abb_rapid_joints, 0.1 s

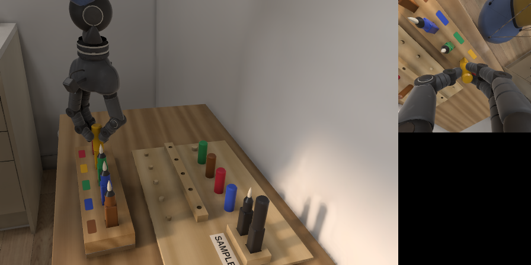R joints 126 15 -119 122 -53 20 45, 579 45 136, -3 5 -100, -87 49 5, 8, tips 0 -16 175, 15 11 175, -15 18 178. Torso joints 591. Camera 719 -651 517, 11 87 -47, 99 -9 6
MoveAbsJ [125.5,14.9,-119.5,122.1,-52.9,20.5,44.5], vmax, fine, tool0;
g_MoveTo 8.2;
Set_thumb [0.0,-16.1,174.8];
Set_index [15.2,11.1,175.4];
Set_middle [-15.2,18.0,178.0];
Set_torso [591.0];

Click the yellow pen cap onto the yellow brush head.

MoveAbsJ [126.6,14.8,-119.4,122.1,-52.7,21.5,44.8], vmax, fine, tool0;
g_MoveTo 0.0;
Set_thumb [0.0,2.1,166.6];
Set_index [15.2,0.7,171.8];
Set_middle [-15.2,0.3,171.6];
